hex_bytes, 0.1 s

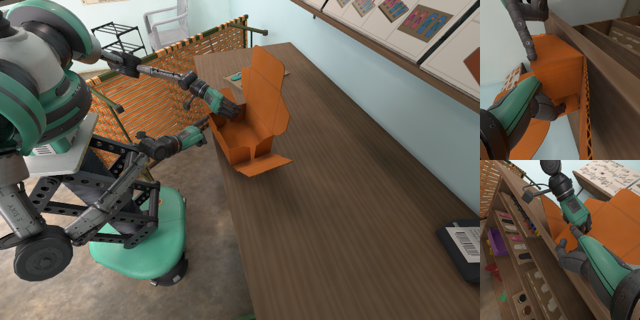R -179 562 581, 24 91 34, 53 -42 74, 0, tips 39 83 86, 29 149 89, 5 40 64, -10 38 58, -21 38 54. L -41 519 713, 84 51 17, -22 5 97, 0, tips 16 -43 123, 22 -56 124, 6 -54 124, -14 -80 123, -27 -82 109. Base. Camera 1369, -3 75 66, 100 4 0

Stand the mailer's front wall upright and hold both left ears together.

800800800800800800FE68008008007EB7FE802800800800800800800800800800800800800800800800FFF800800800800800800800800800800800800800800800800800800
